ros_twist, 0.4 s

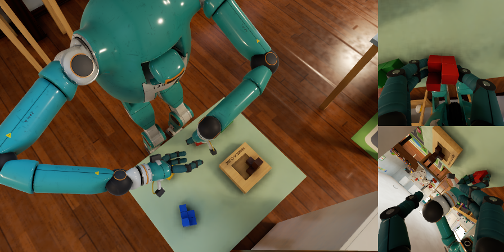R 423 -138 960, 23 87 -43, -69 -16 -70, 70, tips 0 -44 146, 12 43 146, -12 43 146. L 338 -13 784, -25 8 -97, -30 -95 0, 46, tips 0 32 146, 12 -30 147, -12 -30 147. Base. Camera 630 -293 1798, -32 25 -91, 65 76 -2

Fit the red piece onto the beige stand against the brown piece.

right_twist: {linear: {x: 0.000, y: 0.006, z: 0.005}, angular: {x: 0.00, y: 0.00, z: 0.00}}
right_gripper: {position: 0.070}
right_thumb: {thumb_x: 0.000, thumb_y: 0.000, thumb_z: 0.000}
right_index: {index_x: 0.000, index_y: 0.000, index_z: 0.000}
right_middle: {middle_x: 0.000, middle_y: 0.000, middle_z: 0.000}
left_twist: {linear: {x: 0.001, y: 0.000, z: 0.016}, angular: {x: 0.00, y: 0.00, z: 0.00}}
left_gripper: {position: 0.028}
left_thumb: {thumb_x: 0.000, thumb_y: -0.061, thumb_z: -0.032}
left_index: {index_x: 0.000, index_y: 0.049, index_z: -0.019}
left_middle: {middle_x: 0.000, middle_y: 0.049, middle_z: -0.019}
cmd_vel: {linear: {x: 0.000, y: 0.000}, angular: {z: 0.000}}
